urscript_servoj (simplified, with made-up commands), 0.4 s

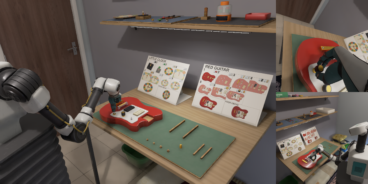R joints 25 4 100 23 -89 -25, 552 -174 877, 0 1 -100, 85 53 1, 16, tips 16 29 124, 24 60 126, 7 59 125, -10 43 56, -22 42 51. Torso joints 348. Base. Camera -417 -850 1504, 81 42 -41, 42 -90 -8
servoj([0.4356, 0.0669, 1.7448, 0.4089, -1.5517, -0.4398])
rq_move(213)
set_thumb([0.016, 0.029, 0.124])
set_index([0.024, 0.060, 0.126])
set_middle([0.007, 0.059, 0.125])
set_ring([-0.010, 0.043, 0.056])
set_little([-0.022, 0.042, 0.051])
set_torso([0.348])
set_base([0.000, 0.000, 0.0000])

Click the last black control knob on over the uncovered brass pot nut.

servoj([0.4247, 0.0646, 1.7268, 0.4070, -1.5251, -0.4507])
rq_move(254)
set_thumb([0.017, 0.048, 0.119])
set_index([0.022, 0.049, 0.122])
set_middle([0.006, 0.051, 0.121])
set_little([-0.021, 0.041, 0.052])
set_base([0.000, 0.000, -0.0002])
